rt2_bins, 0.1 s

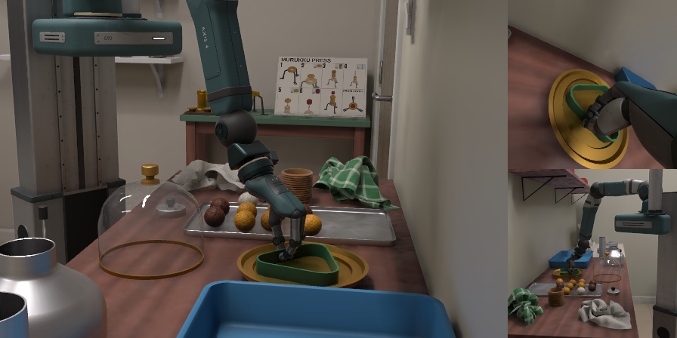R 650 10 37, 0 1 -100, 100 -2 0, 0, tips 16 39 124, 21 53 125, 5 51 125. Camera 1352 -769 419, -69 69 -22, 70 71 1

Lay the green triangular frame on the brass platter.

0 128 126 128 120 127 138 255 128 128 128 128 128 128 128 128 128
